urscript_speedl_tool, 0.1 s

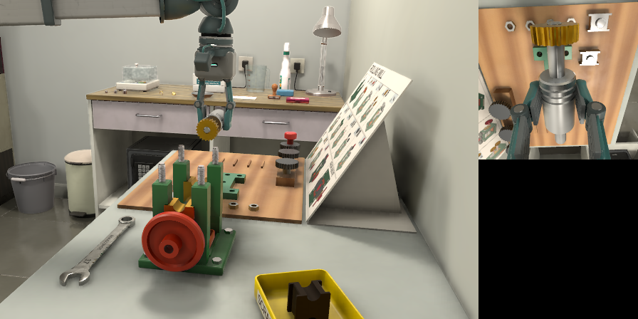R -43 174 860, 0 100 0, -99 0 15, 36. Base. Camera 336, 1 28 96, 100 -3 0

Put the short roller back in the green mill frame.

speedl(in_tool([0.220, -0.009, -0.077, 0.00, 0.00, 0.00]), a=5)
rq_move(252)
set_base([0.000, 0.000, 0.00])
